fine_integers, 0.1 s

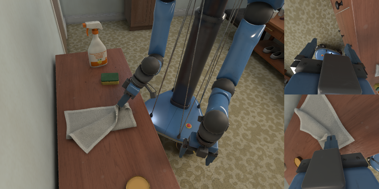R 590 -176 72, 42 -36 -83, -90 -28 -33, 4. L 657 200 37, 7 0 -100, 20 -98 2, 94. Camera 1071 121 737, -63 -26 -73, -46 89 8
58992,-17563,7240,23321,-18717,8979,389,65664,20019,3714,31126,3208,1123,9400

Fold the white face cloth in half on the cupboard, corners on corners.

57900,-17401,5743,21201,-20928,9245,0,65656,20028,3712,31125,3209,1124,9400
